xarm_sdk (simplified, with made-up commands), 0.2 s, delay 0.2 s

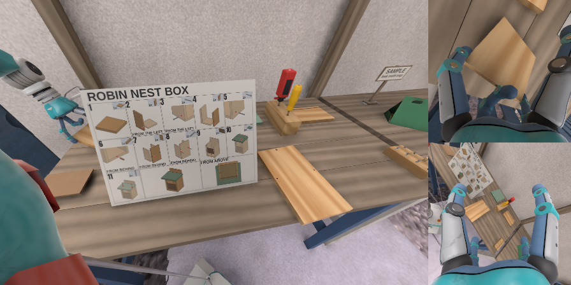R 398 -326 1435, 27 85 -46, 94 -34 -6, 126, tips 0 -73 123, 72 0 123, 0 72 123, -72 0 123. L 225 704 912, 19 -30 -93, 47 -81 36, 67, tips 0 98 105, 63 0 123, 0 17 79, -64 0 124. Base. Head 35 42. Camera 144 48 1245, 61 43 -67, 57 -82 0
right.set_servo_cartesian([397.5, -325.9, 1435.2, -172.0, -62.6, 63.2])
right.set_gripper_position(850)
right.move_thumb(0.0, -72.6, 123.2)
right.move_index(72.4, 0.0, 123.3)
right.move_middle(0.0, 72.4, 123.3)
right.move_ring(-72.4, 0.0, 123.3)
left.set_servo_cartesian([224.7, 704.2, 912.2, 159.0, -0.5, 30.5])
left.set_gripper_position(452)
left.move_thumb(0.0, 97.9, 105.5)
left.move_index(63.4, 0.0, 123.4)
left.move_middle(0.0, 17.4, 79.1)
left.move_ring(-64.0, 0.0, 123.8)
base.move(0.0, 0.0, 0.0)
head.move(35.1, 42.2)

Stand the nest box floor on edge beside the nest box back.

right.set_servo_cartesian([397.6, -326.0, 1435.2, -172.1, -62.6, 63.2])
right.move_thumb(0.0, -72.5, 123.2)
right.move_ring(-72.3, 0.0, 123.3)
left.set_servo_cartesian([226.6, 694.1, 923.7, 149.2, -0.7, 45.8])
left.set_gripper_position(455)
left.move_thumb(0.0, 98.4, 105.7)
left.move_index(41.6, 0.0, 125.4)
left.move_middle(0.0, 17.3, 79.2)
left.move_ring(-40.5, 0.0, 125.7)
base.move(-0.1, 0.0, 0.0)
head.move(35.0, 42.2)
